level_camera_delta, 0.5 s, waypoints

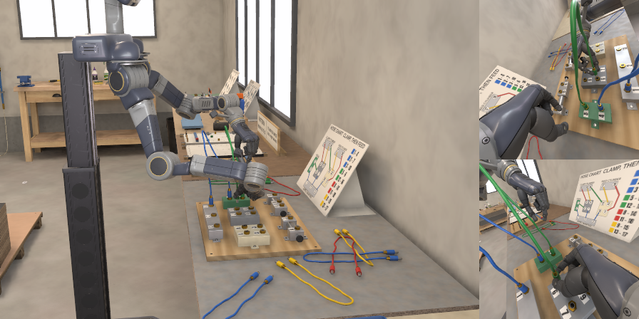R -9 566 1746, -59 65 49, 64 0 77, 2, tips 12 35 124, 16 58 126, 7 45 63, -11 43 55, -22 42 51. L 13 491 1933, -5 100 -6, -70 1 72, 14, tips 15 -26 124, 15 -67 125, 6 -43 74, -10 -40 66, -22 -39 59. Base. Camera 1524, 0 25 97, 100 1 0

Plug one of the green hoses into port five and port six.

R499506499497500502498t503513496i502487496m500500500r501500500l500500500 L500500500500500500499t500500500i500499500m500500500r500500500l500500500 B500500500
